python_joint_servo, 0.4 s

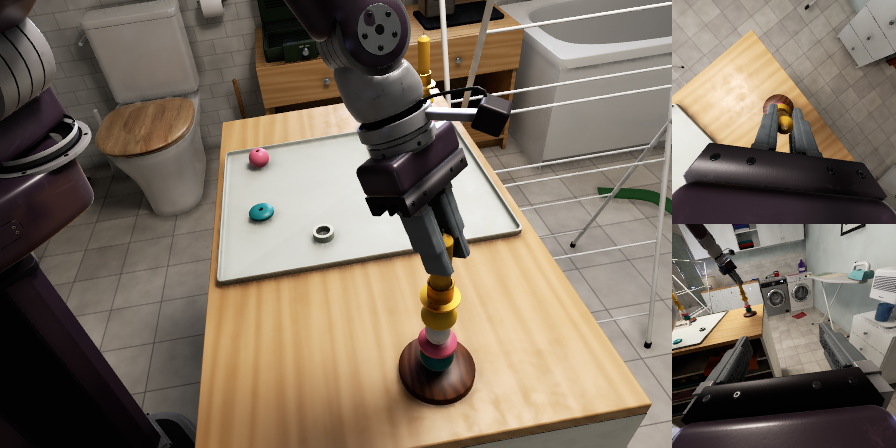R joints 86 59 27 120 -127 -69 158, 231 -239 181, 70 71 -7, 71 -70 2, 94. L joints 32 41 -5 109 43 17 112, 496 410 212, 41 2 -91, 6 -100 0, 20. Torso joints 833. Base. Camera 693 110 565, -58 49 -65, 70 70 -10
right.servo_j([1.503, 1.022, 0.477, 2.098, -2.219, -1.209, 2.763])
right.gripper.move(0.094)
left.servo_j([0.564, 0.724, -0.082, 1.908, 0.747, 0.299, 1.953])
left.gripper.move(0.020)
torso.move(0.833)
base.move(0.000, 0.000, 0.000)

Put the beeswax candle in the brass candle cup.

right.servo_j([1.503, 1.021, 0.477, 2.099, -2.219, -1.209, 2.763])
left.servo_j([0.563, 0.723, -0.085, 1.908, 0.727, 0.306, 1.974])
left.gripper.move(0.038)
